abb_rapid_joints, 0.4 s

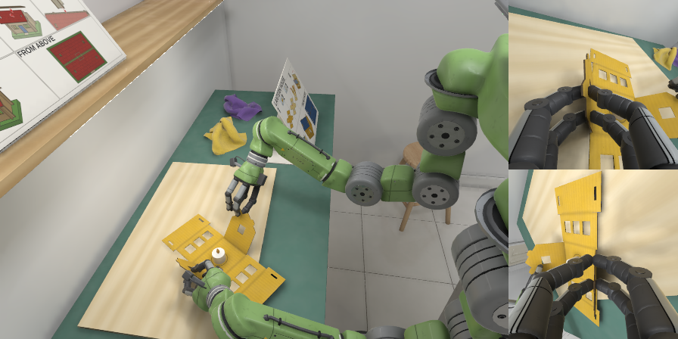R joints 13 -7 66 58 81 -124 162, 584 -159 94, 32 54 -78, -38 -67 -63, 0, tips 18 -7 146, 18 6 146, -18 9 146, -18 -6 146. L joints 3 -10 41 78 68 -80 93, 624 56 65, 61 -63 -48, -46 -77 44, 0, tips 19 -2 143, 18 -14 144, -18 -10 144, -18 1 143. Torso joints 674. Base. Camera 329 525 816, 21 -76 -62, -97 -22 -5
T_ROB_R: MoveAbsJ [13.0,-7.0,65.6,57.7,80.9,-124.0,162.3], vmax, fine, tool0;
T_ROB_R: g_MoveTo 0.0;
T_ROB_R: Set_thumb [18.5,-6.8,145.9];
T_ROB_R: Set_index [18.4,6.3,145.8];
T_ROB_R: Set_middle [-18.4,8.9,146.3];
T_ROB_R: Set_ring [-18.4,-6.1,146.0];
T_ROB_L: MoveAbsJ [2.6,-9.6,41.1,78.0,68.2,-79.5,92.6], vmax, fine, tool0;
T_ROB_L: g_MoveTo 0.0;
T_ROB_L: Set_thumb [18.6,-1.7,143.5];
T_ROB_L: Set_index [18.4,-13.5,143.9];
T_ROB_L: Set_middle [-18.4,-10.5,144.1];
T_ROB_L: Set_ring [-18.4,1.3,143.1];
Set_torso [674.1];
Set_base [0.0,0.0,0.0];

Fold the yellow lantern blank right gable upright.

T_ROB_R: MoveAbsJ [13.4,-7.5,65.6,58.0,81.0,-123.8,161.9], vmax, fine, tool0;
T_ROB_R: Set_thumb [18.4,-5.0,145.1];
T_ROB_R: Set_index [18.4,3.1,144.4];
T_ROB_R: Set_middle [-18.4,4.8,144.8];
T_ROB_R: Set_ring [-18.4,-1.9,144.2];
T_ROB_L: MoveAbsJ [3.3,-8.9,40.9,76.8,70.2,-80.1,93.2], vmax, fine, tool0;
T_ROB_L: Set_thumb [18.5,-17.9,133.2];
T_ROB_L: Set_index [18.4,12.3,130.2];
T_ROB_L: Set_middle [-18.4,16.8,128.5];
T_ROB_L: Set_ring [-18.4,-23.0,127.0];
Set_base [0.1,0.0,0.0];
